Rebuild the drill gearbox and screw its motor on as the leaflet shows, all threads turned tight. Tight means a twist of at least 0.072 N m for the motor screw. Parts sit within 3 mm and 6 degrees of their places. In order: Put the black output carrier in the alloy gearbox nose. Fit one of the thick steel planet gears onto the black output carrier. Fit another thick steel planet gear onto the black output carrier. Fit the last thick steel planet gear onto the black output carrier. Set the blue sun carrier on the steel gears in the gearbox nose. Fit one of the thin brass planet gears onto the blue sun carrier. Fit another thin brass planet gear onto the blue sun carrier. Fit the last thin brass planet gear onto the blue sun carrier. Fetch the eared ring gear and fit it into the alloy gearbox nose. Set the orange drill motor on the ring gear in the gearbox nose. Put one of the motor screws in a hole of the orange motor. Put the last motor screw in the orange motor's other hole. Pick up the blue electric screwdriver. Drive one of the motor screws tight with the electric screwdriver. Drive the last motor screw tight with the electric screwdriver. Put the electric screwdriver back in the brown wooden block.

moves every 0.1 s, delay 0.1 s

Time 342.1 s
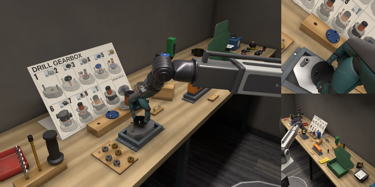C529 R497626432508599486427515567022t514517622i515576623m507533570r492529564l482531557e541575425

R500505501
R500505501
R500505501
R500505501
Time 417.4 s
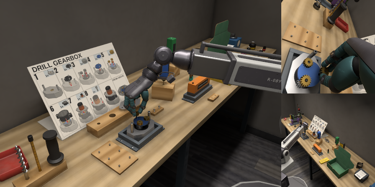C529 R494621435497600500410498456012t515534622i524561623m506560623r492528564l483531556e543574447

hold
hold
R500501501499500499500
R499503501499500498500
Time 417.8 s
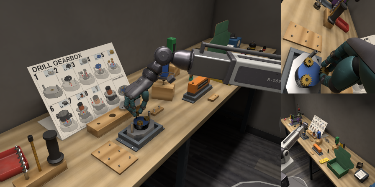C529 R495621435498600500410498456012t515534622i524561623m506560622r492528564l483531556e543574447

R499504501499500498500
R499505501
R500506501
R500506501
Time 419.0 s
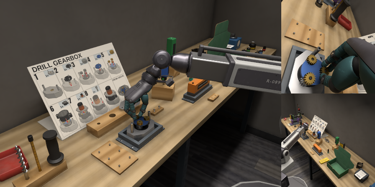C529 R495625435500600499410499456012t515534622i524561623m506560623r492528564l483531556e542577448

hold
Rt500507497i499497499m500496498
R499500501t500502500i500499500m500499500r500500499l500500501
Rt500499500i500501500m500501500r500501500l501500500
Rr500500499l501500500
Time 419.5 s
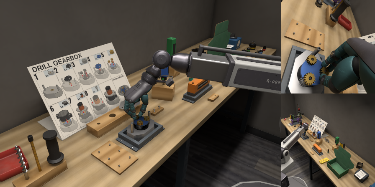C529 R494625435500600499410499456013t515533622i524561623m506561623r492528564l483531556e542577448

R500500501t500499500i500501500m500501500r500500499l501500500
Ri500501500m500501500r500499500l500500501
Rt500497500i500504500m500504500l500500501
Rt500494500i500506500m500505500r500500503l500500505
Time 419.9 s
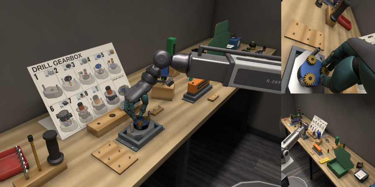C529 R494625435500600499410499456016t515532622i524563623m506563623r492528565l483531556e542577448

Rt500494500i500505500r500501506l500500505
Rt500497500i500502500r500501506l499500509
Rr499503507l500499507
Rr499502506l500501507
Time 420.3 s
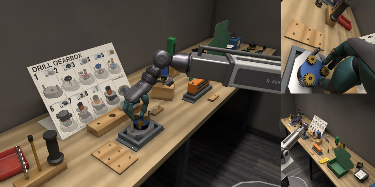C529 R494625435500600499410499456026t515527622i524568623m506567623r492529571l482531563e542577448

R500499501r499502505l500502506
R500495501l500502504
R500490501t500501500r500500502
R500488501l500500502
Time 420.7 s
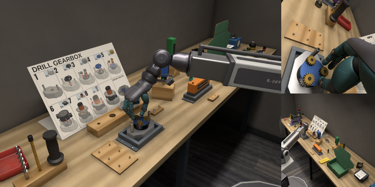C529 R495623435500600499410499456026t515527622i524567623m506567623r491531578l482532569e542576448

R500489501
R499493501
Rr500500499
hold
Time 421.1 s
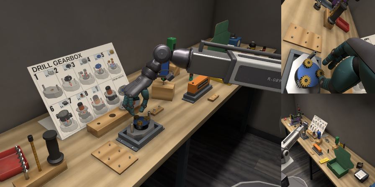C529 R494619435500600499410499456025t515528622i524567623m506567623r491531579l482532571e542573448

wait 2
R500496502e500496500
R500489502e500489500
R500482501e500482500
R500476501e500477500
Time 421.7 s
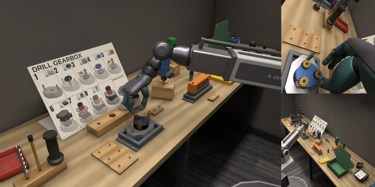C529 R494615435500600499410499456025t515528622i524567623m506567623r491531578l482532571e542568448

R500474501e499476500
R500476501e500477500
R500480501e500480500
R499480501e499480499
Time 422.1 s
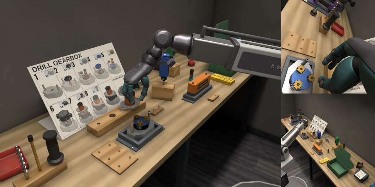C529 R495606435500600499410499456025t515528622i524567623m506567623r491531578l482532571e542560448

R499479501e500479500
R500482501e500482500
R500482501e500481500
R500479501e500479500
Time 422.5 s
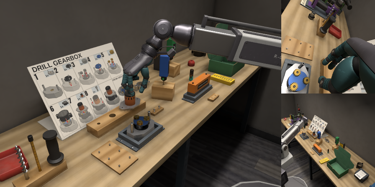C529 R495597435500600499410499456025t515528622i524567623m506567623r491531578l482532571e542552448

R500479501e500479500
R500483501e500483500
R499491501e500490500
hold
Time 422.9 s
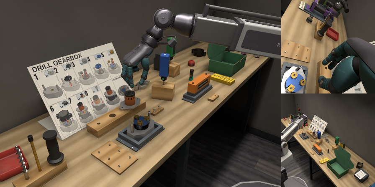C529 R494589435500600499410499456025t515528622i524567623m506567623r491531578l482532571e542543448

hold
hold
hold
hold
B499498500
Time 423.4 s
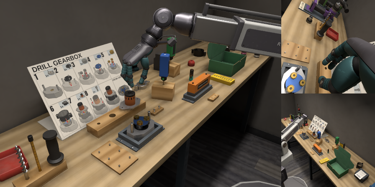C529 R494589435500600499410499456025t515528622i524567623m506567623r491531578l482532571e542543448

B497493500
R501499502 B495487500
B494482500
B492477500
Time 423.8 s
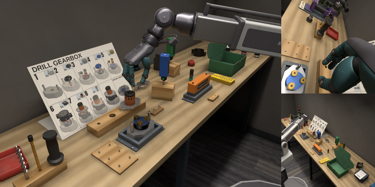C529 R496589437500600499410499456025t515528622i524567623m506567623r491531578l482532571e544542450

B490471500
B488466500
B486462500
B484458500
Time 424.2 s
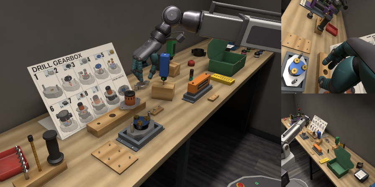C529 R504589447500600499410499456025t515528622i524567623m506567623r491531578l482532571e552542460

B483454500
B482450500
B481446500
B480444500
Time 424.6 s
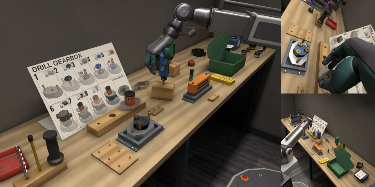C529 R519589466500600499410499456025t515528622i524567623m506567623r491531578l482532571e569542482

B479441500
B478439500
B477438500
B477438500
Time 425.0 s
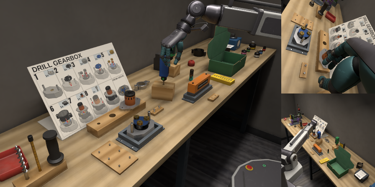C529 R534589484500600499410499456025t515528622i524567623m506567623r491531578l482532571e582542498

B477437500
B477437500
B477437500
B478438500
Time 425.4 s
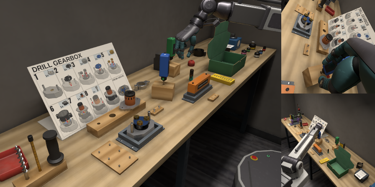C529 R553589507500600499410499456025t515528622i524567623m506567623r491531578l482532571e600542520

B478439500
B479442500
B480445500
B481447500
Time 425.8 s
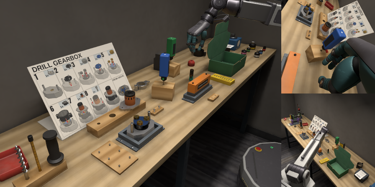C529 R570589529500600499410499456025t515528622i524567623m506567623r491531578l482532571e618542542

B482450500
B483453500
B484458500
B486462500
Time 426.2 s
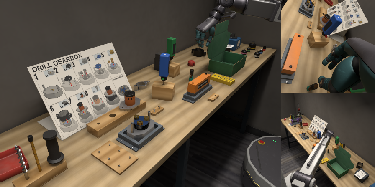C529 R585589547500600499410499456025t515528622i524567623m506567623r491531578l482532571e632542560

B488467500
B490472500
B492477500
B494482500
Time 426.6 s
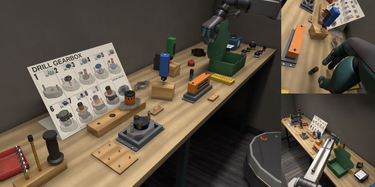C529 R595589559500600499410499456025t515528622i524567623m506567623r491531578l482532571e642542572

B495488500
B497493500
hold
hold
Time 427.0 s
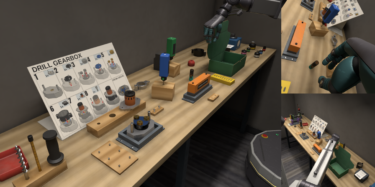C529 R599589564500600499410499456025t515528622i524567623m506567623r491531578l482532571e646542577

hold
hold
hold
R494496509t500497500i500503500m500503500
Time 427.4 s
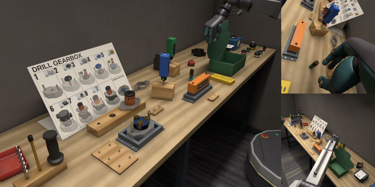C529 R599589564500600499410499456025t515528622i524567623m506567623r491531578l482532571e646542577

R488493517t500494500i500506500m500506500
R480495527t500491500i500509500m500509500
R474498535t500489500i500511500m500511500
R470500540t500489500i500511500m500511500
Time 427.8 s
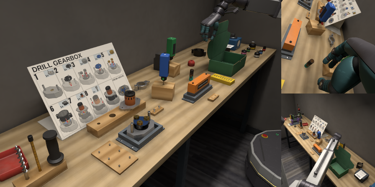C529 R594587570500600499410499456035t515523622i524573623m506573623r491531578l482532571e641541582

R468502543t500488500i500511500m500512500
R467503544t500488500i500511499m500511500
R467502543t500488500i500511499m500512500
R467502544t500488500i500511498m500511500
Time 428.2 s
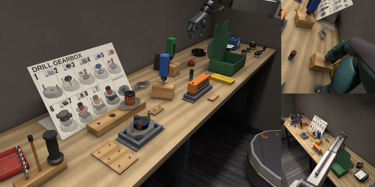C529 R580588588500600498410500456063t515509622i524586623m506587623r491531578l482532571e627541598

R468503544
R471503545
R476503548
R487504550501500500500
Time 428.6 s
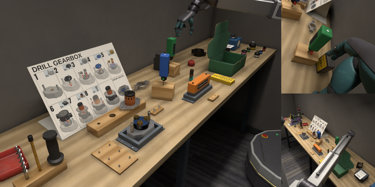C529 R565589609500600498410499456085t515497622i524597621m506597623r491531578l482532571e610542620

R500504551
R516503549
R528503545
R536503540
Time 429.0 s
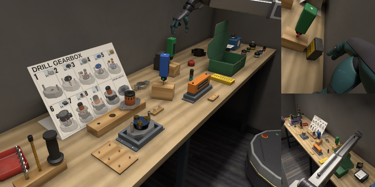C529 R566591628500600499410500455086t515497622i524597621m506598623r491531578l482532571e611543634

R539503536
R541503535
R541503535
R541504535
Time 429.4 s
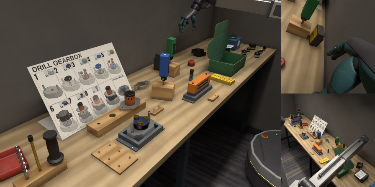C529 R582592644500600499410499456086t515497622i524597621m506598623r491531578l482532571e627544648

R541507534
R539513533
R536522530
R528533525
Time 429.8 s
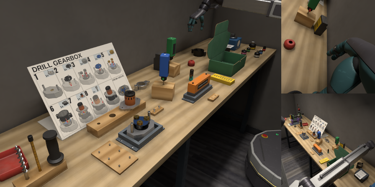C529 R600595659500600499410499456086t515497622i524597621m506598623r491531578l482532571e643547660

R521542519
R512546511501500499500
R505544504
R501538501
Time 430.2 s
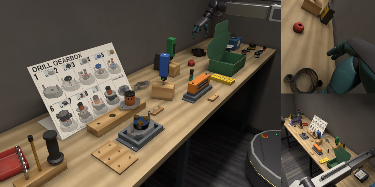C529 R610612667500600499410500456086t515497622i524597621m506598623r491531578l482532571e651562667

R500531501
R499523500
R499517500
R499508500
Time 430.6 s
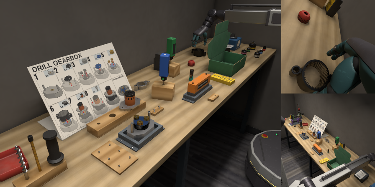C529 R610627668501600499410500456086t515497622i524597621m506598623r491531578l482532571e651575667

R500502500
hold
hold
hold
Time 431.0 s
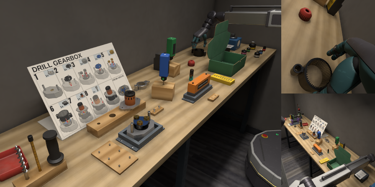C529 R610628668500600500410500456086t515497622i524597621m506598623r491531578l482532571e651575667

hold
R499500500
R499500499
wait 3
R500506500
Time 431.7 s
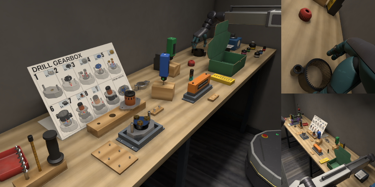C529 R610628667500600500410500456086t515497622i524597621m506598623r491531578l482532571e651575666

R500512499
R500515499
R500514499t500501500i500498501m500499500
R500511500t500504500i500495501m500496500
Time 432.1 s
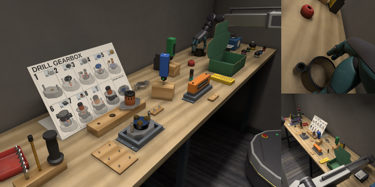C529 R610634667501600499410500456086t515497622i524597621m506598623r491531578l482532571e651579666

R500508500
R500504500500501500500t500504500i500496501m500496500
Rt500504500i500497501m500496500
Rt500504500i500496501m500496500
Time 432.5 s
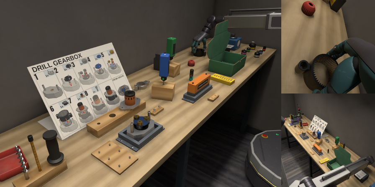C529 R610636667500600499410500456077t515501622i524593622m506593623r491531578l482532571e651582666

Rt500504500i500501500m500496500
Rt500504500m500495500
Rt500501500i500499500m501500500
Rt500512500i499491502m500494500r500500497l501500498
Rt501525498i499484502m500487499r500499496l502499496
Rt502534495i498481502m500481498r500499496
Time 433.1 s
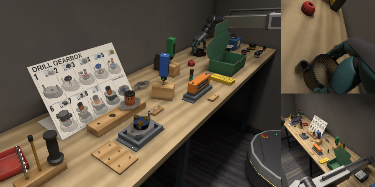C529 R610636667500600499410500456072t515504622i524592622m506590623r491531577l482532569e651582666

Rr500499496l502499496
Rt502536494i498482501m500483497r500499496l502499496
Ri499483501r500499496
Rr500499496l501499496
